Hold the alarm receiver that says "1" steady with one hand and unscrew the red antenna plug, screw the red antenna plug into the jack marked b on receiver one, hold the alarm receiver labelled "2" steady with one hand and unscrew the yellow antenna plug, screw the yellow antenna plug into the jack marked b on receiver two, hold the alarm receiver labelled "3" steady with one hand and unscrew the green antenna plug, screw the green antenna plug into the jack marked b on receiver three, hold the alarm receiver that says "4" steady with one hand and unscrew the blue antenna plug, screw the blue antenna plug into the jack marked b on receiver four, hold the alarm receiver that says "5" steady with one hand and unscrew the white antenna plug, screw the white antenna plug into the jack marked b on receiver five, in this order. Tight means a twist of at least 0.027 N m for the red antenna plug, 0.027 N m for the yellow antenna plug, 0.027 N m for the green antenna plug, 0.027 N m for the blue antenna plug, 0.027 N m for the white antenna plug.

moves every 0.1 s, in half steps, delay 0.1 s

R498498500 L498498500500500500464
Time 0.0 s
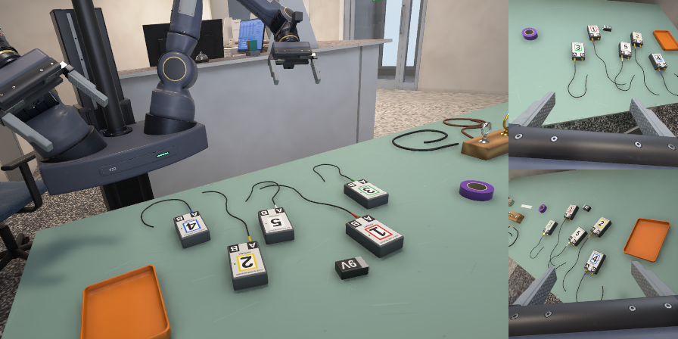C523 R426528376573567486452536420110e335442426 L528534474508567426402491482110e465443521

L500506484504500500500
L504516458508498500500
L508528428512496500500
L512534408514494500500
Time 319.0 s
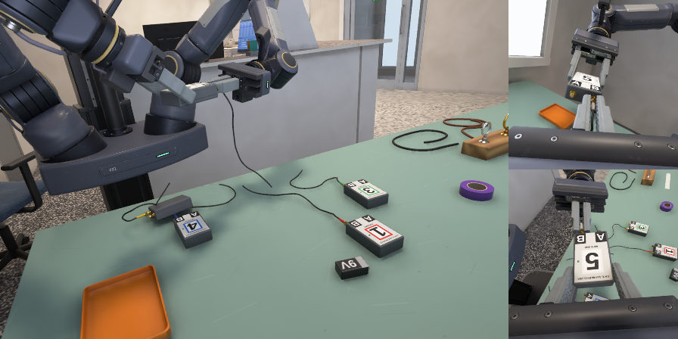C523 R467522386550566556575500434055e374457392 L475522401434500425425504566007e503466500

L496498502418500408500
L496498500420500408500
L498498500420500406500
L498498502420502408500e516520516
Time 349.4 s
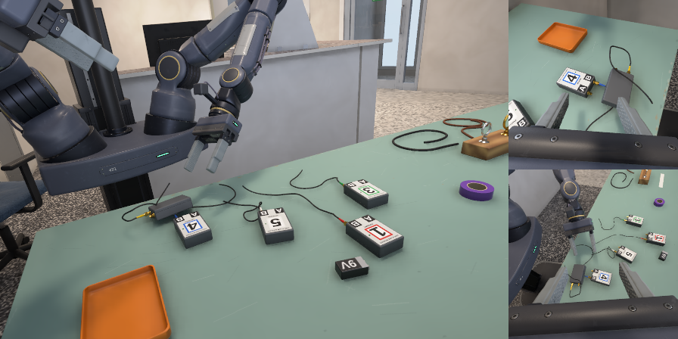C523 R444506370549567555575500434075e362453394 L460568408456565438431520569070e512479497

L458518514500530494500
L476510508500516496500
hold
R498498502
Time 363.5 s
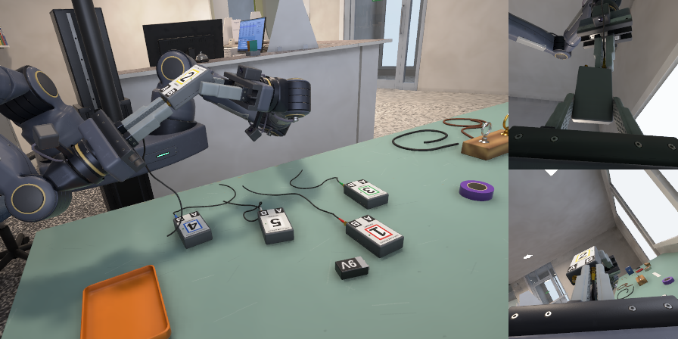C523 R462523378580457541559546434008e362492364 L472517387420471447551514415054e512563491

hold
hold
R498498502500500500514
hold
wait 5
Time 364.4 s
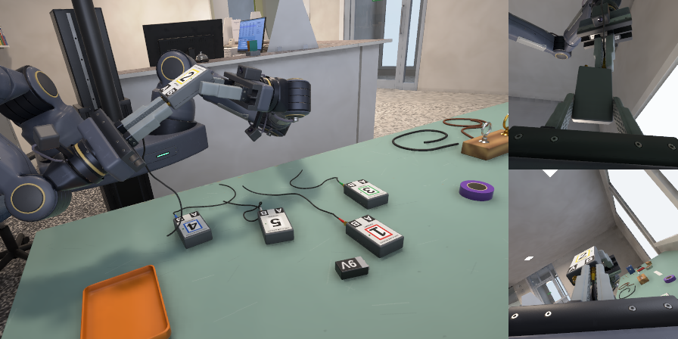C523 R462523378580457541559547434017e362492364 L472517387420471447552514415054e512563491

hold
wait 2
R496502500494502498500
R490504498484506494500
R488504496476508494540
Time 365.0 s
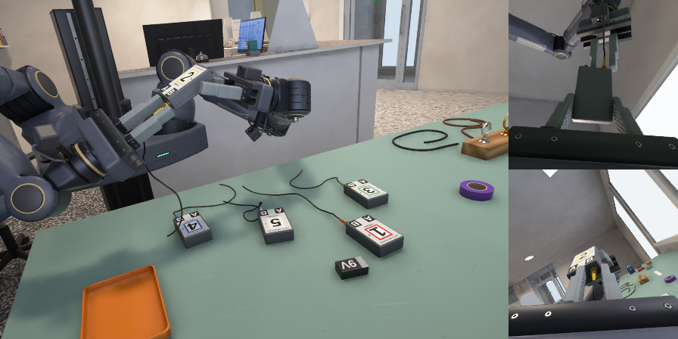C523 R462524378580457542559544432022e361492364 L472517387420471447552514416054e512563491

R490502496472510494540
R494500498470508498540
R498500500468508500540
R498498506466508504540
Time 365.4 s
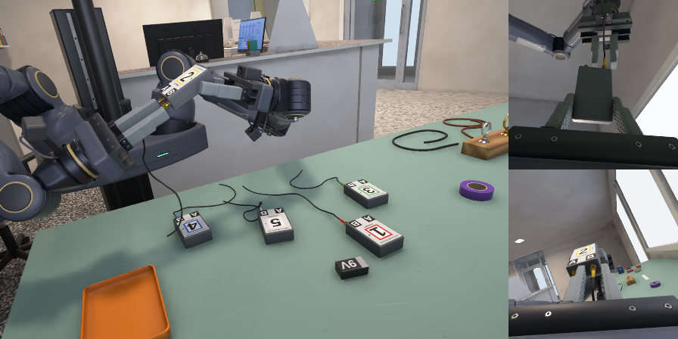C523 R460524377582464545555527421035e360488366 L472517387420471447552514415054e512563491

R494498512466508508532
R490496514468504514500
R490496516476500522500
R496494518480496528500
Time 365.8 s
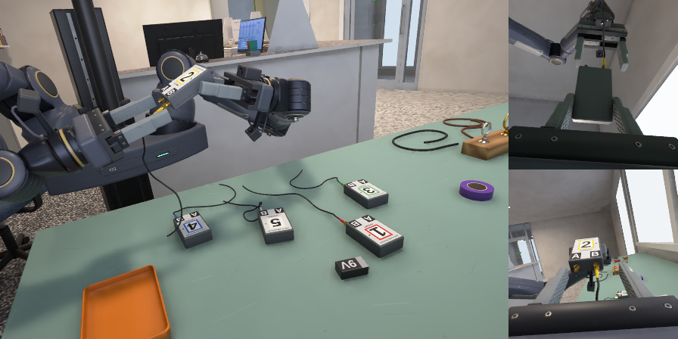C523 R459524379586481548550512414074e357477372 L472517387420471447552514415054e512563491

R506490518482496530500
R520486518482496530500
R528482518482496530500
R532480518484496528500
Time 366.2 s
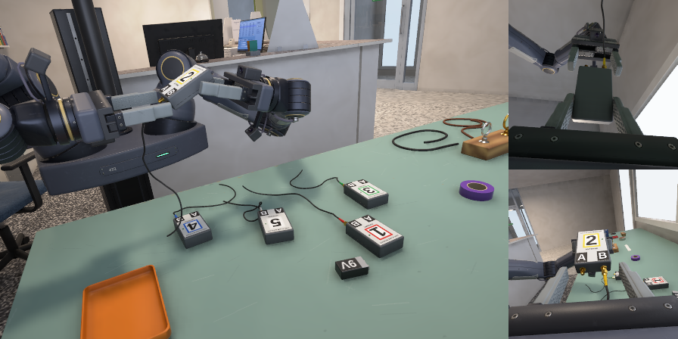C523 R462522382586507551550511414074e359465381 L472517387420471447552514415054e512563491

R534478520486498522500
R530482518490498514500
R520488514494498508500
R508492506498500504500
